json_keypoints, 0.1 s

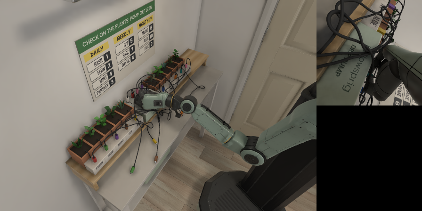R 375 -635 177, -2 -99 -17, 100 -3 7, 0, tips 20 42 129, 25 67 131, 8 54 75, -13 52 67. Base. Camera 733 48 884, -39 -57 -72, -83 56 0
{"arm": {"points": [377.1, -516.8, 196.9, 365.1, -634.8, 176.2, 385.0, -635.4, 177.6], "thumb": [20.0, 42.2, 128.5], "index": [24.5, 67.1, 131.0], "middle": [8.0, 54.4, 75.2], "ring": [-13.4, 52.3, 67.2]}, "base": [0.0, 0.0, 0.000]}

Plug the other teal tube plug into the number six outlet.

{"arm": {"points": [376.1, -516.8, 188.6, 363.8, -634.8, 167.5, 384.1, -635.4, 169.0], "thumb": [25.2, 60.7, 118.7], "index": [28.2, 49.8, 120.2], "middle": [8.0, 53.8, 75.2], "ring": [-13.4, 51.6, 67.3]}}
